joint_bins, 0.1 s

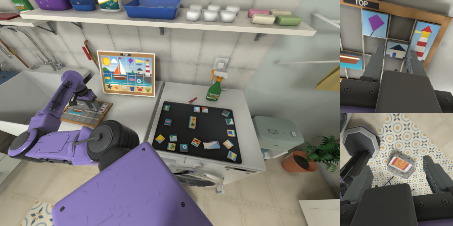R joints 151 -6 -92 82 77 -130 -37, 258 -561 464, 0 0 -100, 0 -100 0, 94. L joints 108 143 81 88 -68 -112 20, 41 732 40, 0 0 -100, 61 -79 0, 44. Torso joints 750. Base. Head 50 52. Camera 98 58 608, 39 47 -79, 77 -64 0

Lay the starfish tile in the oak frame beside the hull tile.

128 128 128 128 128 128 128 255 123 127 132 134 135 124 136 118 128 128 128 128 128 128
